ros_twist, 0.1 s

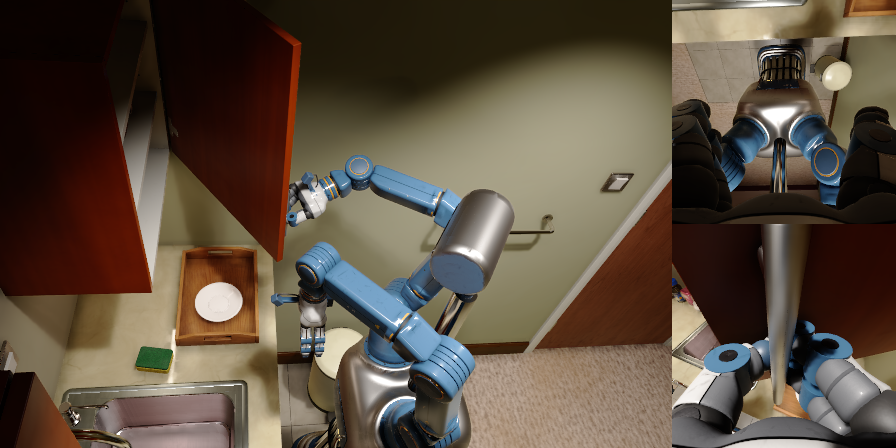R 362 -273 561, 90 30 -32, 32 -95 0, 0, tips 0 -8 112, 16 1 115, -16 3 116. L 307 -34 451, 0 0 -100, 0 -100 0, 115, tips 0 72 116, 15 -71 117, -15 -71 117. Camera 472 614 1532, -18 -65 -74, -98 14 13

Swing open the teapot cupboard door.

right_twist: {linear: {x: -0.176, y: -0.164, z: 0.002}, angular: {x: 0.00, y: 0.00, z: 0.00}}
right_gripper: {position: 0.000}
right_thumb: {thumb_x: 0.000, thumb_y: 0.000, thumb_z: 0.000}
right_index: {index_x: 0.000, index_y: 0.000, index_z: 0.000}
right_middle: {middle_x: 0.000, middle_y: 0.000, middle_z: 0.000}
left_twist: {linear: {x: 0.000, y: 0.000, z: 0.000}, angular: {x: 0.00, y: 0.00, z: 0.00}}
left_gripper: {position: 0.115}
left_thumb: {thumb_x: 0.000, thumb_y: 0.000, thumb_z: 0.000}
left_index: {index_x: 0.000, index_y: 0.000, index_z: 0.000}
left_middle: {middle_x: 0.000, middle_y: 0.000, middle_z: 0.000}
